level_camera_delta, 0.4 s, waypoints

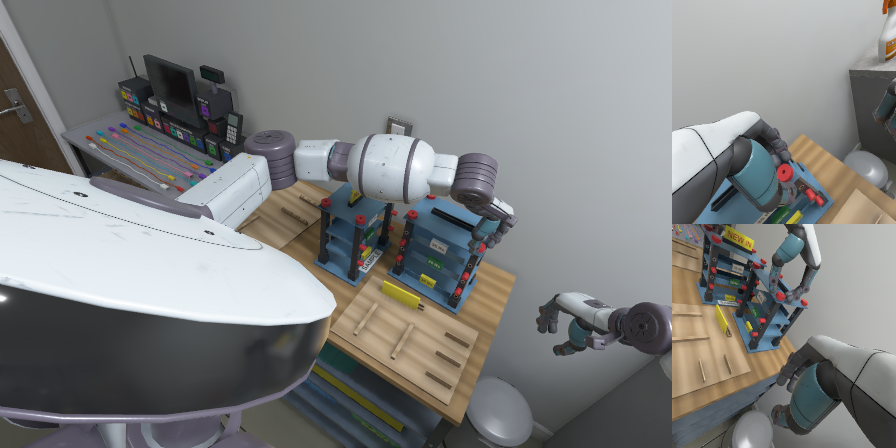R 522 693 415, 0 100 1, -3 -1 100, 31, tips 22 32 153, 33 84 154, 9 83 154. L 397 618 626, 0 100 -2, -80 -2 -61, 35, tips 22 -30 153, 33 -85 154, 9 -85 154. Base. Camera 890, 3 67 74, 100 -5 0

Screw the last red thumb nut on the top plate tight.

R500500500500500500499t500500500i500500500m500500500 L502501500502406501500t500500500i500501500 B500500500
